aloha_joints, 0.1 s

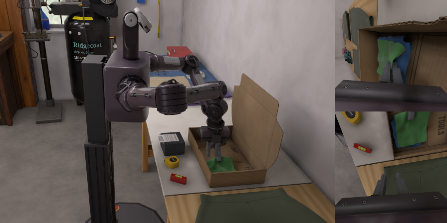R joints 127 56 -125 120 -77 15 55, 417 -254 202, 0 0 -100, 100 8 0, 22. L joints 86 25 -125 90 -5 13 -13, 490 -79 50, 6 -77 -64, -10 63 -77, 4. Torso joints 737. Base. Camera 194 -1315 902, 2 90 -43, 100 -1 4
[1.507, 0.430, -2.189, 1.567, -0.092, 0.232, -0.225, 0.03, 2.225, 0.975, -2.186, 2.094, -1.346, 0.269, 0.962, 0.20, 0.737, 0.000, 0.000, 0.000]

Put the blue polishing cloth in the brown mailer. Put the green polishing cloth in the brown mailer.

[1.499, 0.428, -2.190, 1.559, -0.089, 0.234, -0.230, 0.13, 2.225, 0.975, -2.186, 2.094, -1.346, 0.269, 0.962, 0.20, 0.737, 0.000, 0.000, 0.000]
